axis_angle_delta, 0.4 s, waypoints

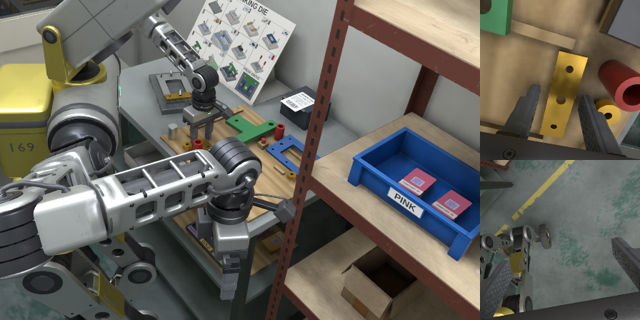R 275 -375 316, 0 0 -100, 0 -100 0, 110. L 329 313 24, 0 0 -100, -84 -55 0, 43. Base. Camera 153 -895 985, 19 74 -65, 98 -16 10

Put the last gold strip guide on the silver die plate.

right position: 0.0 0.0 0.0
left position: 0.0 0.0 0.0; rotation: -0.04 -0.97 -0.25 0.1; gripper: 0.3
base: 0.0 0.0 0.0
